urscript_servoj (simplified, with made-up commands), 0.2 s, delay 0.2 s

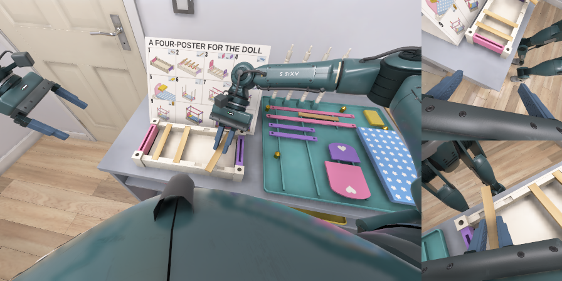R joints 86 36 -103 91 -53 77 -98, 383 -87 89, -51 38 -77, 59 81 1, 19. L joints 93 64 -96 81 -53 81 97, 485 311 172, -6 -57 -82, -99 11 0, 107. Torso joints 394. Base. Head -9 52. Camera 103 -12 495, 61 -10 -79, -16 -99 0
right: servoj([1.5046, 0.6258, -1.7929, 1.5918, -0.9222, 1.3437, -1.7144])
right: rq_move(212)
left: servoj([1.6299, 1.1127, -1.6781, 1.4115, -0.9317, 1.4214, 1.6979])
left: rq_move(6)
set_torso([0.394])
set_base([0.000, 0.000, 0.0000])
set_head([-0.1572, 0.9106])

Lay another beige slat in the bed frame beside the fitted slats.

right: servoj([1.4643, 0.2908, -1.7706, 1.1464, -0.9342, 1.5853, -2.0073])
right: rq_move(255)
left: servoj([1.6307, 1.1131, -1.6775, 1.4117, -0.9308, 1.4224, 1.6983])
set_base([0.000, 0.000, 0.0002])
